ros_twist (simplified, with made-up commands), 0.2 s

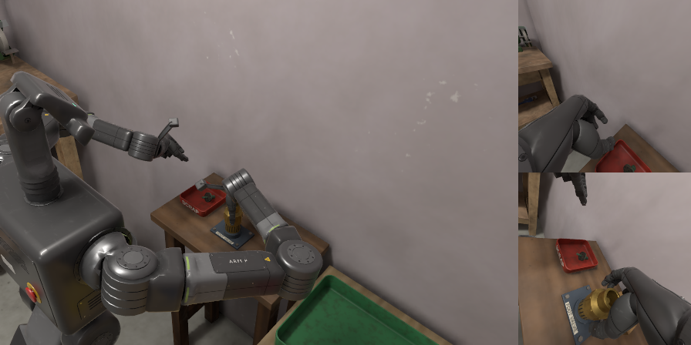R 486 -57 100, 0 0 -100, 79 61 0, 71, tips 15 4 124, 24 90 126, 6 90 125, -10 40 69, -21 39 59. L 503 182 177, 60 -28 -75, -42 -91 0, 15, tips 14 -26 124, 15 -68 126, 7 -43 74, -10 -40 66, -21 -39 60. Base. Camera -246 -673 1040, 63 46 -63, 64 -77 8

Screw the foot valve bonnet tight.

right_twist: {linear: {x: -0.001, y: -0.004, z: 0.137}, angular: {x: 0.00, y: 0.00, z: 0.00}}
right_gripper: {position: 0.071}
right_thumb: {thumb_x: 0.000, thumb_y: 0.000, thumb_z: 0.000}
right_index: {index_x: 0.000, index_y: 0.000, index_z: 0.000}
right_middle: {middle_x: 0.000, middle_y: 0.000, middle_z: 0.000}
right_ring: {ring_x: 0.000, ring_y: 0.000, ring_z: 0.000}
right_little: {little_x: 0.000, little_y: 0.000, little_z: 0.000}
left_twist: {linear: {x: 0.000, y: 0.000, z: 0.000}, angular: {x: 0.00, y: 0.00, z: 0.00}}
left_gripper: {position: 0.015}
left_thumb: {thumb_x: 0.000, thumb_y: 0.000, thumb_z: 0.000}
left_index: {index_x: 0.000, index_y: 0.000, index_z: 0.000}
left_middle: {middle_x: 0.000, middle_y: 0.000, middle_z: 0.000}
left_ring: {ring_x: 0.000, ring_y: 0.000, ring_z: 0.000}
left_little: {little_x: 0.000, little_y: 0.000, little_z: 0.000}
cmd_vel: {linear: {x: 0.000, y: 0.000}, angular: {z: 0.00}}
